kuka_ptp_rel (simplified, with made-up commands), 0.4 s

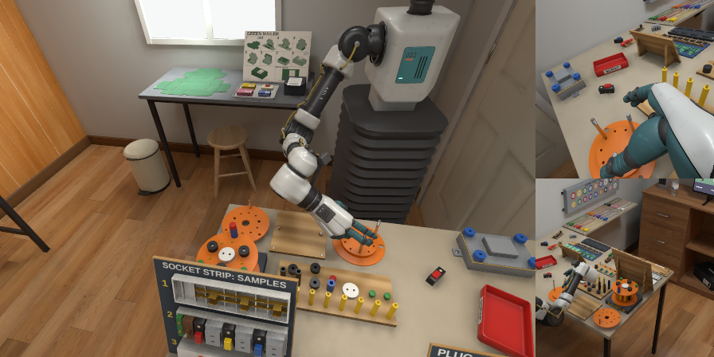R joints 20 31 99 84 -86 5, 466 -197 112, -34 66 -67, 89 46 -1, 96, tips 15 -11 123, 24 103 125, 6 105 125, -10 40 67, -21 39 60. Torso joints 344. Base. Camera 954 -385 685, -76 -7 -65, -6 100 -4

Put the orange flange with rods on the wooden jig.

PTP_REL {A1 -1.47, A2 -2.35, A3 -4.82, A4 -1.63, A5 1.70, A6 -6.48}
GRIP(81.0)
SET_thumb({thumb_x 0.0, thumb_y 6.2, thumb_z 0.1})
SET_index({index_x -0.1, index_y -5.6, index_z 0.0})
SET_middle({middle_x -0.1, middle_y -5.0, middle_z 0.0})
